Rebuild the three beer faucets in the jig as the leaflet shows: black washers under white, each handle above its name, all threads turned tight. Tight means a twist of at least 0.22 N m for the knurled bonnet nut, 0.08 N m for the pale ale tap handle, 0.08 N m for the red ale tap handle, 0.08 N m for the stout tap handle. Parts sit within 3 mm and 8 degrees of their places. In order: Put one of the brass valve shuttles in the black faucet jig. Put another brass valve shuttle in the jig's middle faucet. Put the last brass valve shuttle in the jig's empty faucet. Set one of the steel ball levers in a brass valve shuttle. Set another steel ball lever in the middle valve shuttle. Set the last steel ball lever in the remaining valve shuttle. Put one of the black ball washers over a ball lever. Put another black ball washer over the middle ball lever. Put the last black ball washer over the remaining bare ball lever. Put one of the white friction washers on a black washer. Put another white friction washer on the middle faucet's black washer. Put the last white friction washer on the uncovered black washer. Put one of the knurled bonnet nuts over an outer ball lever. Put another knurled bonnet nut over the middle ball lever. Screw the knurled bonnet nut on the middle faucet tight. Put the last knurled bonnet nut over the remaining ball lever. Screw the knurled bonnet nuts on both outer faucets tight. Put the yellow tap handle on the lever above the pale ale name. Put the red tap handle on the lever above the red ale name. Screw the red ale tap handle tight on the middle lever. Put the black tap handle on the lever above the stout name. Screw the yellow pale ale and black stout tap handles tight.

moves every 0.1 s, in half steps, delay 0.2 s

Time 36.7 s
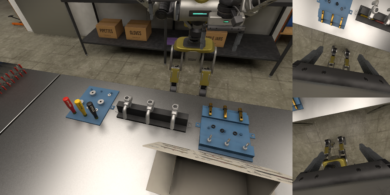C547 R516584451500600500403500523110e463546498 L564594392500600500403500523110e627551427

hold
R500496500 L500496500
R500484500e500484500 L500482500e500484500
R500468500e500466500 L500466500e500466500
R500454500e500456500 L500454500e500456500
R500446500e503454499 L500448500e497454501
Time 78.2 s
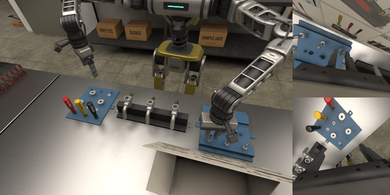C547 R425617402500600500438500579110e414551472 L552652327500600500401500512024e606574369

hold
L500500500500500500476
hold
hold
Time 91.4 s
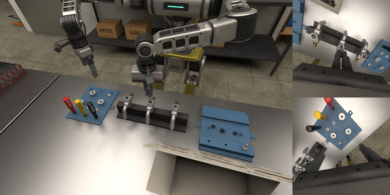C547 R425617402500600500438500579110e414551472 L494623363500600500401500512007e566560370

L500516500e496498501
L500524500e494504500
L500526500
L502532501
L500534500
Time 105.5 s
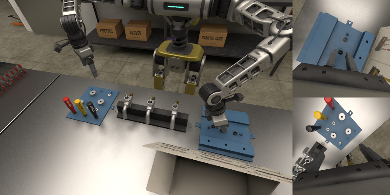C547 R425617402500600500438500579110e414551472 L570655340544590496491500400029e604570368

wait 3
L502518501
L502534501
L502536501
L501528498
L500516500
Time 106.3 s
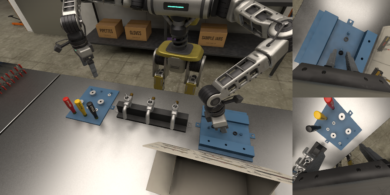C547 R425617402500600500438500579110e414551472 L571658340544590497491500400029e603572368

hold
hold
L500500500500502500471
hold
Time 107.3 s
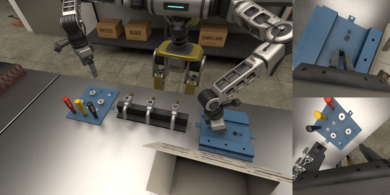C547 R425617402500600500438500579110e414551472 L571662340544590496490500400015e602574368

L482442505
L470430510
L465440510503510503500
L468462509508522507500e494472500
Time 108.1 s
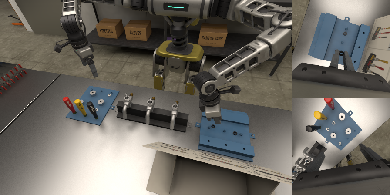C547 R425617402500600500438500579110e414551472 L563646342540592495480503402015e602564368

L472482508512532510500
L470480508514532510500
L470480508514532510500
L469480507512532510500
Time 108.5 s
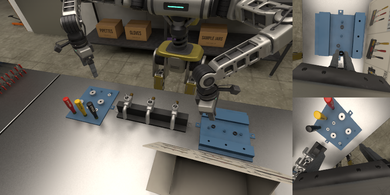C547 R425617402500600500438500579110e414551472 L556641344531595494453510412015e603563369

L465480510512532510500
L465480512512532510500
L465480510512532510500
L464480510512532508500
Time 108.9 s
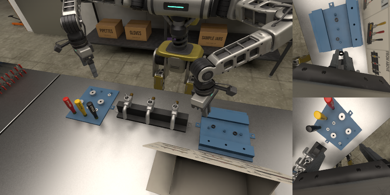C547 R425617402500600500438500579110e414551472 L549636346523597497433513427015e603562369

L463480512512532508500
L463480512512532510500
L463480512512532510500
L463480512512534510500
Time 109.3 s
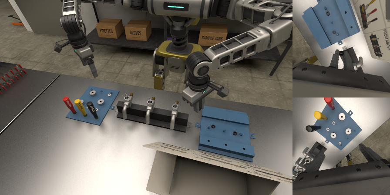C547 R425617402500600500438500579110e414551472 L541632348516599501416514447015e600561368

L463482512512534510500
L465482512512532510500
L469484511512532510500
L471486512512532510500
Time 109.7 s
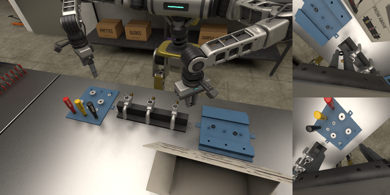C547 R425617402500600500438500579110e414551472 L534628350510599506406511468015e597561367

L474490511512532510500
L474492509512530510500
L474494509510526507500e480502498
L474498509509522505500e475498499
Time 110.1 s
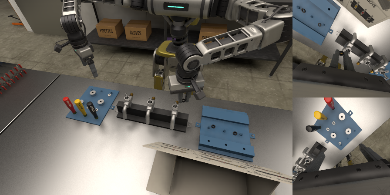C547 R425617402500600500438500579110e414551472 L527625353504599514400505496015e593562367

L479510508505512504500
L482518505
L491514501
hold
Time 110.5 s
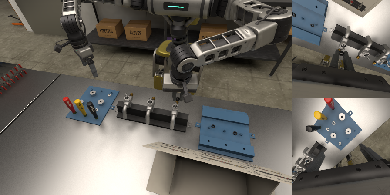C547 R425617402500600500438500579110e414551472 L522624355503598520401500512015e589563367

L500500500
hold
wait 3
L500506500
L500512500
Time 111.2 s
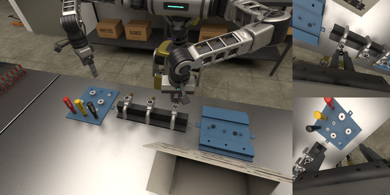C547 R425617402500600500438500579110e414551472 L520626355502598520401500512015e588563366

L500514500
L500512500
hold
hold
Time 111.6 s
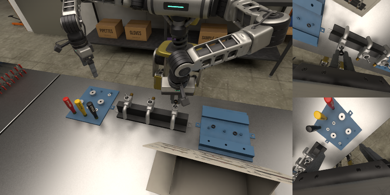C547 R425617402500600500438500579110e414551472 L520629355502598520401500512015e587564366

hold
L500516500
L500530500
L500530500
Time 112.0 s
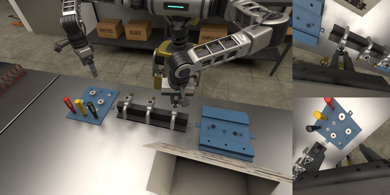C547 R425617402500600500438500579110e414551472 L520629355502598519401500512015e587565366

L500520500
L500512500
hold
hold
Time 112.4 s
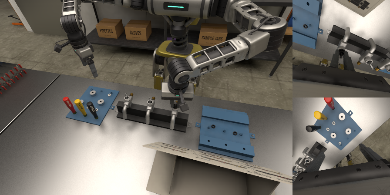C547 R425617402500600500438500579110e414551472 L520635355502598520401500512015e587568366

L500500500500500500511
hold
hold
hold
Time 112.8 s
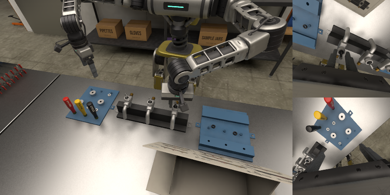C547 R425617402500600500438500579110e414551472 L520635355502598519401500512026e587568366

L500498500
L500482500
L500462500
L504436499
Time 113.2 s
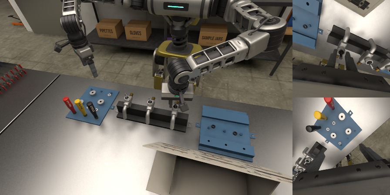C547 R425617402500600500438500579110e414551472 L520635355502598520401500512026e587568366

L511420499500502500503
L525422495498504499500
L538440493498506499500
L544464493497518501500
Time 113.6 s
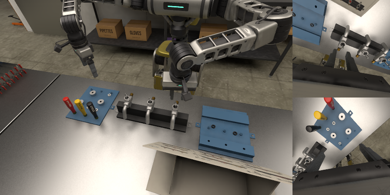C547 R425617402500600500438500579110e414551472 L522620355502598519401500513029e589562367

L547488491493528502500
L550506488491532503500e548496508
L556516488492534506500
L562528488492534504500
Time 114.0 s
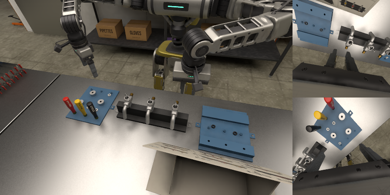C547 R425617402500600500438500579110e414551472 L532614353503599514404499527029e597559368

L565538487491534503500
L563546486491534503500
L560550487492534504500
L554554489492534504500
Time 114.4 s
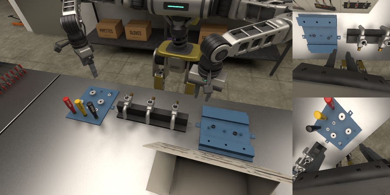C547 R425617402500600500438500579110e414551472 L545621350503600507414499551029e610561371

L547560489491532503500
L543570490493522502500
L538582493497512501500
L529588494e511524505
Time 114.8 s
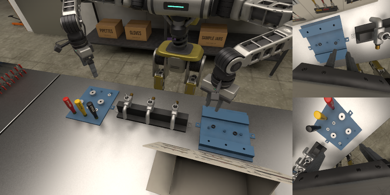C547 R425617402500600500438500579110e414551472 L556633348501600500429500571029e621566375

L518584495e498520499
L509566499
L504544501
L500522500
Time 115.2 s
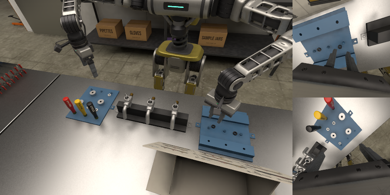C547 R425617402500600500438500579110e414551472 L562651347500600500432500573029e624572376

hold
L500500500
hold
hold
hold
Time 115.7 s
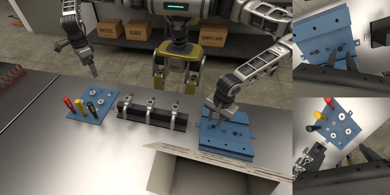C547 R425617402500600500438500579110e414551472 L562656347500600500431500573029e623574376

hold
L503510499
L505520497
L505528497
L503530499
L500524500
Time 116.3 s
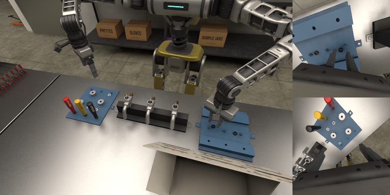C547 R425617402500600500438500579110e414551472 L563658347500600500431500573029e623575376

L501516498
hold
hold
hold
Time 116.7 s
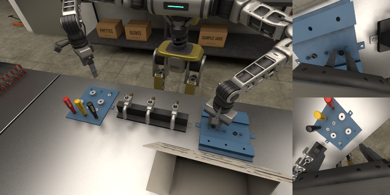C547 R425617402500600500438500579110e414551472 L563663346500600500431500573029e622577376

L500500500500502500471
hold
hold
hold
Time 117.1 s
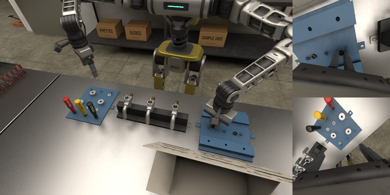C547 R425617402500600500438500579110e414551472 L563663346500600500432500573015e621577376

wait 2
L499482502
L497460501
L487434502
L475416505500498500500
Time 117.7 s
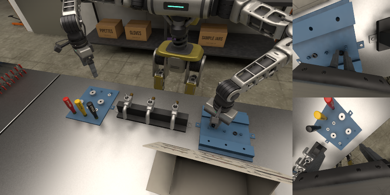C547 R425617402500600500438500579110e414551472 L563661347500600500432500573015e622577376

L459410510500496500500
L443416514500494500500
L430428516500482500500e455470478
L423438520500470500500e444470477
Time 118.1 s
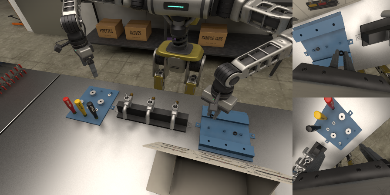C547 R425617402500600500438500579110e414551472 L556643348500600499431500572015e622571375

L414448522500466500500e430472474
L409454522502466501500
L403458522502468501500
L402468524500470500500
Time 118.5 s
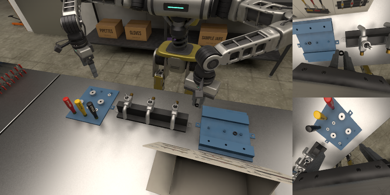C547 R425617402500600500438500579110e414552472 L539630352500600499417501556015e610565370

L401470524500470500500
L401472524499470502500
L403476522499468502500
L409486522499466502500
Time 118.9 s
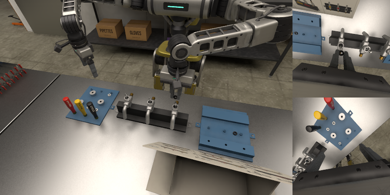C547 R425617402500600500438500579110e414551472 L517622358501600500406501535015e591561367

L418502521500474500500
L432518517500484500500
L455530509
L480532504
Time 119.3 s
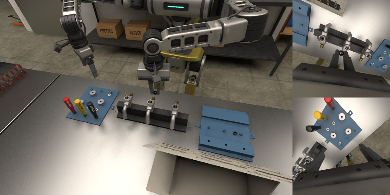C547 R425617402500600500438500579110e414551472 L498621362501600500401501514015e572560368

L493522502499500502500
hold
hold
hold
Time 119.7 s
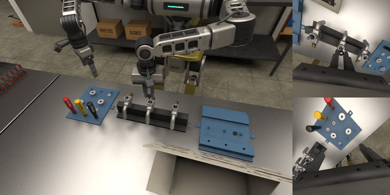C547 R425617402500600500438500579110e414551472 L494626363500600500401500512015e565564369

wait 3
L500506500
L502512501
L502514501
L501512498
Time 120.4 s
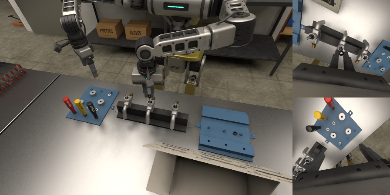C547 R425617402500600500438500579110e414551472 L494627363500600500401500512015e566564369

L501508498
hold
hold
hold
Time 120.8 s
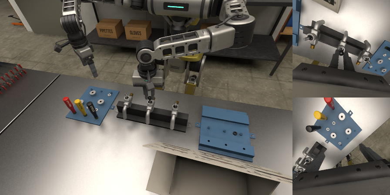C547 R425617402500600500438500579110e414551472 L494629363500600500401500512015e566565369

L500510500
L500520500
L500524500
L497524501
L498518499
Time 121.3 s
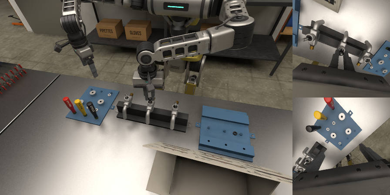C547 R425617402500600500438500579110e414551472 L494631363500600500401500512015e566566369

L500512500
hold
hold
hold
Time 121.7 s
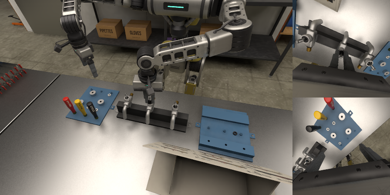C547 R425617402500600500438500579110e414551472 L494635363500600500401500512015e565568369

L500500500500500500511
hold
hold
hold
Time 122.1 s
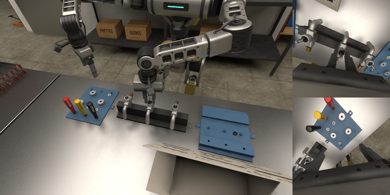C547 R425617402500600500438500579110e414551472 L494635363500600500401500512026e565569369

L500490500e502486501
L500472500
L502446501
L504422499
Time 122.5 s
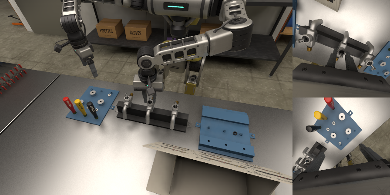C547 R425617402500600500438500579110e414551472 L494634363500600500401500512026e565568369

L514406494
L528400492
L543412488500498500503
L562434483500492500500
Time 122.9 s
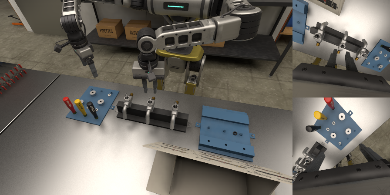C547 R425617402500600500438500579110e414551472 L496616363500600500401500512026e568559369

L572460478500482500500
L570482478501472498500
L569498479501466498500
L576512477501464498500
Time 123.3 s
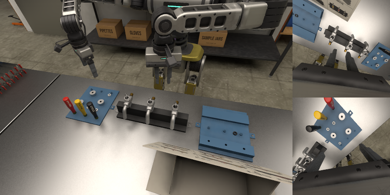C547 R425617402500600500438500579110e414551472 L510604359500600499400500503029e580553368

L583524475500464500500e576506505
L590534473502464501500
L592540472502464501500
L592548472500466500500
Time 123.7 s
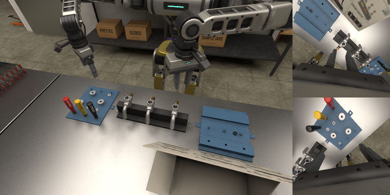C547 R425617402500600500438500579110e414551472 L527607354500600500403500476029e595553369

L592552474500468500500
L590552473501470498500
L590552473501470498500
L588554473500468500500
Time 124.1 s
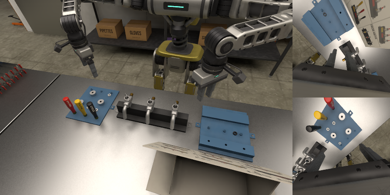C547 R425617402500600500438500579110e414551472 L547618348500600500412500452029e613559372

L585558474500466500500e552518529
L580560477498464499500
L574562479498466499500
L567566481500472500500
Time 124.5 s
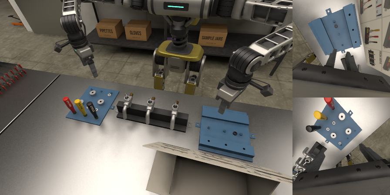C547 R425617402500600500438500579110e414551472 L566630342500600500427500432029e626564378

L558572482500482500500
L549580484
L535574490
L518556495
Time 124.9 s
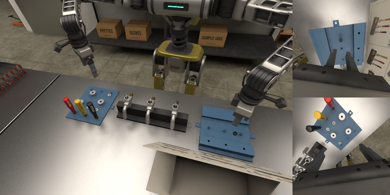C547 R425617402500600500438500579110e414551472 L580645338500600500440500420029e633569383

L505532497
L500514500
hold
hold
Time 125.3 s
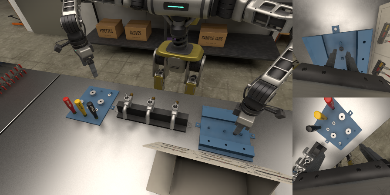C547 R425617402500600500438500579110e414551472 L583656337500600500440500420029e632573382

hold
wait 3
L501510498
L501520498
L501528498
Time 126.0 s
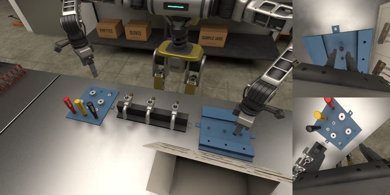C547 R425617402500600500438500579110e414551472 L583656337500600500440500420029e632573382

L500530500
L500524500
L500516500
hold
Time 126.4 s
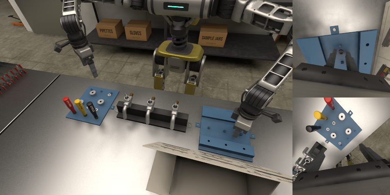C547 R425617402500600500438500579110e414551472 L583662337500600500440500420029e631575381

hold
L500500500500500500471
hold
hold
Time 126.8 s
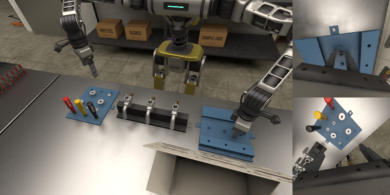C547 R425617402500600500438500579110e414551472 L583663337500600500440500420029e630576381

hold
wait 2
L500482500
L497460501
L488434505e509474505
